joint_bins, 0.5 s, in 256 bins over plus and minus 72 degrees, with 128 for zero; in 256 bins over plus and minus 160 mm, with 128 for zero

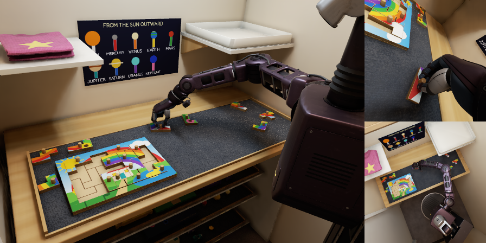R joints 89 55 -110 78 103 -32 -15, 583 -279 32, 0 0 -100, 87 50 0, 6, tips 13 29 105, 20 49 105, 6 47 105, -8 33 53, -18 33 48. Torso joints 628. Base. Camera 135 515 572, 35 -79 -49, -89 -44 7

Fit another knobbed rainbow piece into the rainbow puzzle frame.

137 130 130 135 124 120 135 0 128 128 128 128 128 128 128 128 128 128 129 127 128 129 127 128 128 128 128
